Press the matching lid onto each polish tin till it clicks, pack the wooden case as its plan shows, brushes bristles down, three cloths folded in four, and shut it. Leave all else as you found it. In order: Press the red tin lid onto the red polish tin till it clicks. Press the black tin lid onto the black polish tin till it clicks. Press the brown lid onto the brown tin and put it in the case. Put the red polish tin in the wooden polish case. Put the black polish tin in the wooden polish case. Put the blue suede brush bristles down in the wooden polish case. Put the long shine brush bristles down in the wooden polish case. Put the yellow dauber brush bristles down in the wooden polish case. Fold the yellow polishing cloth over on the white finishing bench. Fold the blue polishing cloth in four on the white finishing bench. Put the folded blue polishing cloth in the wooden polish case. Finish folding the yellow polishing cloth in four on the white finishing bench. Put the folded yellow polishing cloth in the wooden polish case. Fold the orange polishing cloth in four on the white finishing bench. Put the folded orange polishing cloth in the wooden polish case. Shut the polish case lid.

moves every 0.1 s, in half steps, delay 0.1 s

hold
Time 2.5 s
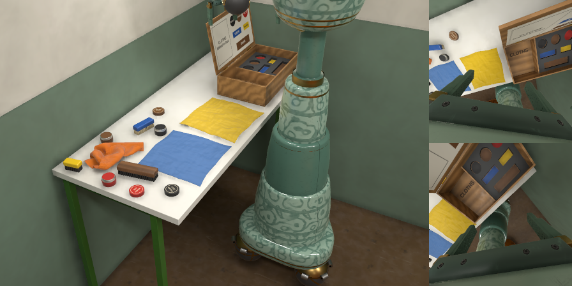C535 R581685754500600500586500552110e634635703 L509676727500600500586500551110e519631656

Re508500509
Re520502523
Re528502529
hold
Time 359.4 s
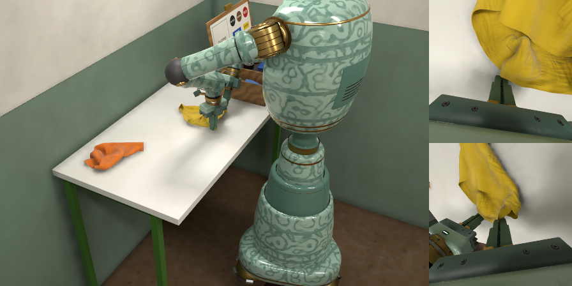C535 R510756687477587456549549572002e595707724 L499769663500600500577500564003e470676608

L500504500
hold
hold
hold
L500502500
hold
hold
L500504500
hold
hold
hold
L500502500
hold
hold
L500504500
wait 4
R500496500 L497496497
R500494503503498500500 L494488495
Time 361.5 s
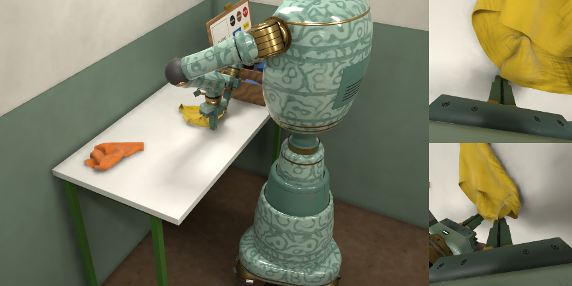C535 R510755687477587456549549572002e595707724 L499769663500600500577500564003e470676608

R499488504507498498500 L488472492
R498482506511498496500 L485456490
R496476505514496493500 L478444489
R494474508515496495500 L474440488
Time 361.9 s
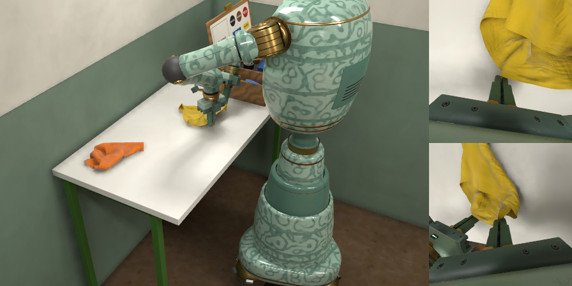C535 R510752688480590462549543576002e592704726 L496761661500600501577500564003e467671604

R485466508515496497500 L468438488
R478458507517496499500 L464438490502500504500
R469452505517498501500 L461438493503500508500
R466450505519500503500 L460440495505500510500
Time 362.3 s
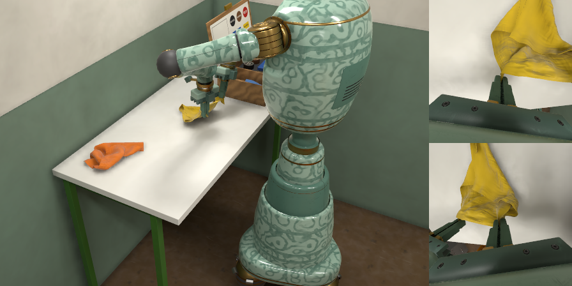C535 R505744690481594472547533582002e584699727 L488748659497600502577501564003e464662597

R464450506519500503500 L459442496503500508500
R464450506519498503500 L457442495503500508500
R464450506517498504500 L457442495505500510500
R462450507517500504500 L457442492505498510500
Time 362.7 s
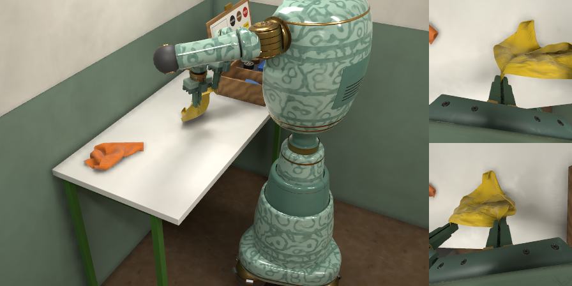C535 R496732691478596485546524586003e576692726 L479734658490599507577503564003e463655590

R464450509519500503500 L456442494504498511500
R465450510520500501500 L456440494502498510500
R466450513520500501500 L454440495502500510500
R464450514517500501500 L453442497504498511490
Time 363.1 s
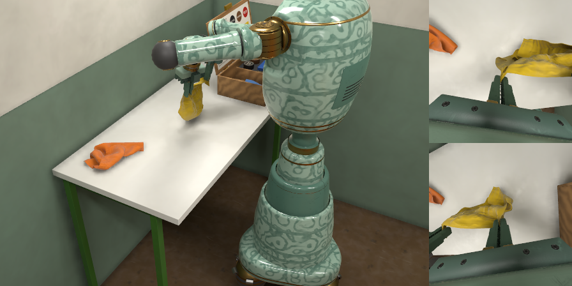C535 R489723691476597496546515588003e567684724 L471724657485598509577506564004e463649585

R463448516516500503500 L453442502504498511500
R460446519515500505500 L451444505504498511500
R459446523516502506500 L451444508505498512500e502474488
R459446526516502506500 L448442511505498512500e501472496
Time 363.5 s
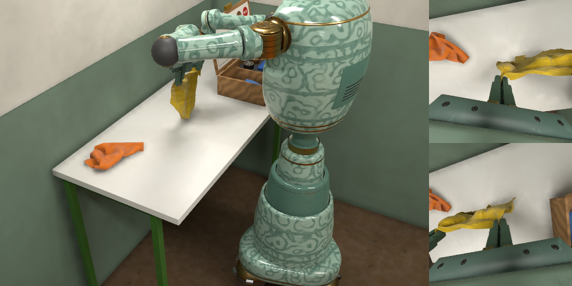C535 R479710694472596506546508588003e560675721 L461711660477596514576509564003e464644582

R461446527515502505500 L450442510505498512500
R461448527515502505500 L450444510505496512500
R464450524515502505500 L453448509504496511500
R469458524513502503500 L459456507502496510500
